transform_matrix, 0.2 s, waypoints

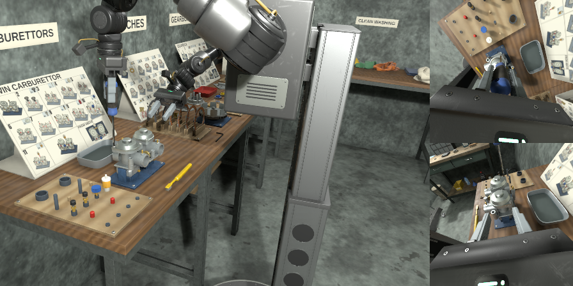R 417 -129 1008, 13 90 -42, 99 -15 0, 48. L 479 92 1128, 4 3 -100, 66 -75 0, 33. Base. Camera -19 987 1428, 18 -90 -40, -97 -23 6
right matrix: 0.066 0.989 0.134 0.417 0.419 -0.149 0.895 -0.129 0.905 -0.003 -0.424 1.008; gripper: 0.048
left matrix: 0.750 0.661 0.036 0.479 0.660 -0.750 0.032 0.092 0.048 0.000 -0.999 1.128; gripper: 0.033
base: 0.000 0.000 0.000

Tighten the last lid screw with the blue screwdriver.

right matrix: 0.067 0.989 0.134 0.418 0.419 -0.149 0.895 -0.130 0.905 -0.004 -0.425 1.007
left matrix: 0.753 0.657 0.035 0.479 0.656 -0.754 0.030 0.092 0.046 0.000 -0.999 1.124; gripper: 0.000
